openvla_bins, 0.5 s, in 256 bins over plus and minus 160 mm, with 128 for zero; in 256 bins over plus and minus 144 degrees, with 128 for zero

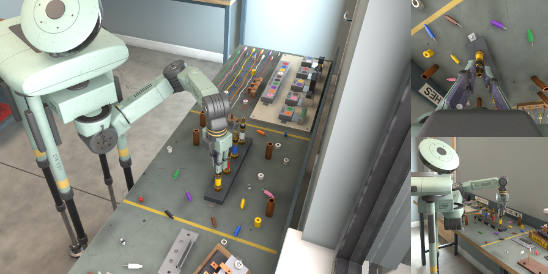R 43 90 1225, 5 73 68, -67 -48 57, 17. Base. Camera 1854, 0 -77 -64

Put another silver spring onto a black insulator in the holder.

128 129 129 126 127 130 26 128 128 128
